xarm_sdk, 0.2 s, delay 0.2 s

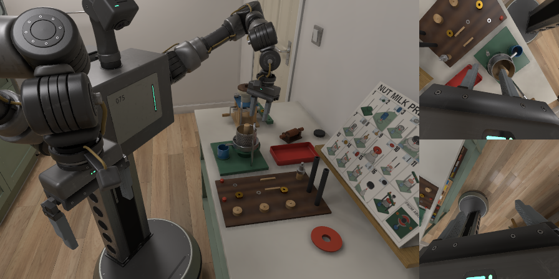R 423 -388 398, 0 0 -100, 0 -100 0, 110. L 419 321 239, -4 -18 -98, -98 20 0, 46. Base. Camera 752 -565 768, -44 70 -56, 86 52 -2
right.set_servo_cartesian([422.9, -387.9, 398.0, 179.9, 0.0, -0.1])
right.set_gripper_position(850)
left.set_servo_cartesian([419.1, 321.3, 239.4, 179.8, -10.8, -101.7])
left.set_gripper_position(358)
base.move(0.0, 0.0, 0.0)

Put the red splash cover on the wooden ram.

right.set_servo_cartesian([422.2, -387.5, 398.2, 180.0, 0.0, 0.0])
left.set_servo_cartesian([470.9, 289.4, 274.7, 180.2, -0.2, -67.4])
left.set_gripper_position(443)
